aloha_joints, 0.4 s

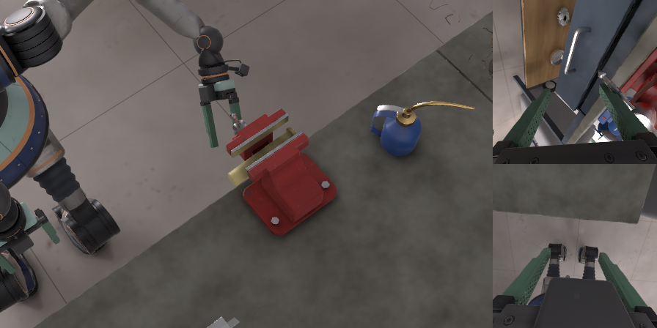R joints 115 9 -90 82 -66 97 -106, 410 8 999, 0 0 -100, 0 -100 0, 80. L joints 118 129 -133 104 119 -42 -121, 331 480 760, 73 -35 -59, 68 36 64, 80. Torso joints 236. Camera 1016 77 2232, -37 25 -90, 60 80 -3
[2.063, 2.245, -2.315, 1.822, 2.082, -0.740, -2.115, 1.00, 2.004, 0.156, -1.578, 1.431, -1.153, 1.685, -1.843, 1.00, 0.236]

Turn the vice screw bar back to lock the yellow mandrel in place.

[2.003, 2.189, -2.044, 1.717, 2.138, -0.954, -2.040, 1.00, 2.005, 0.159, -1.578, 1.434, -1.153, 1.685, -1.842, 1.00, 0.236]
